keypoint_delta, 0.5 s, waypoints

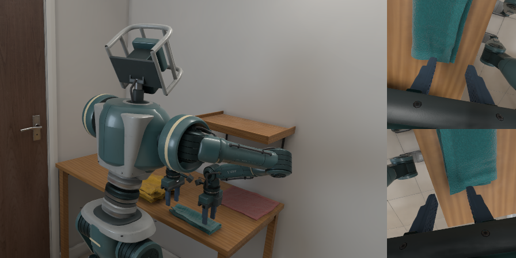R 122 680 1206, 2 100 3, 62 -4 78, 46. L -40 683 1345, 3 100 4, -62 5 -78, 46. Base. Camera 754, 2 24 97, 100 -8 0

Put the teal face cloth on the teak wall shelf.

R505490507494497491494503491 L506490507492497491492503491 B500500500
